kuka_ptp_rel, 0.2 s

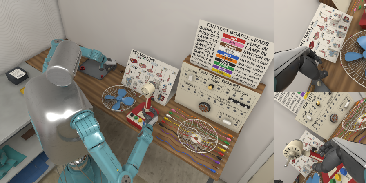R joints 9 46 -24 113 80 -17 67, 479 -146 188, 20 98 0, 93 -19 -31, 37, tips 14 21 124, 21 73 125, 4 72 126. L joints 79 68 -79 127 43 -77 55, 472 305 200, 5 21 -98, -100 7 -4, 17, tips 15 -25 124, 15 -69 126, 6 -43 74. Torso joints 349. Base. Camera -113 -853 1281, 41 57 -71, 83 -56 2

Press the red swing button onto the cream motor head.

R: GRIP(37.1)
L: PTP_REL {A1 -4.24, A2 4.49, A3 -0.14, A4 -4.48, A5 -0.97, A6 5.14, A7 3.10}
